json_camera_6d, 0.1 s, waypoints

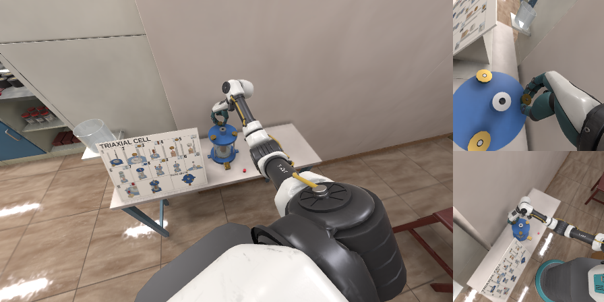R -33 -150 803, 1 64 77, -95 -25 21, 20, tips 16 29 124, 23 64 124, 6 64 124, -10 40 63, -21 39 58. Base. Head -35 50. Camera 714, 0 -64 -77
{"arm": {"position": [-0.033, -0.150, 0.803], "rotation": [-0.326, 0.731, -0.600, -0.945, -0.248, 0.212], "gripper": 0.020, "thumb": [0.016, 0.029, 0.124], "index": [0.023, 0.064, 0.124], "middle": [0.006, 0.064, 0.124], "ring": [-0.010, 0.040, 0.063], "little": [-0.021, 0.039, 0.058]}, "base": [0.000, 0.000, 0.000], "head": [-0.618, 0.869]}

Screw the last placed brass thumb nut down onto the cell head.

{"arm": {"position": [-0.035, -0.151, 0.803], "rotation": [-0.331, 0.727, -0.601, -0.944, -0.252, 0.214], "gripper": 0.005, "thumb": [0.018, 0.055, 0.113], "index": [0.022, 0.053, 0.121], "middle": [0.005, 0.054, 0.120], "ring": [-0.010, 0.040, 0.062], "little": [-0.020, 0.039, 0.056]}, "base": [0.000, 0.000, 0.000], "head": [-0.619, 0.869]}
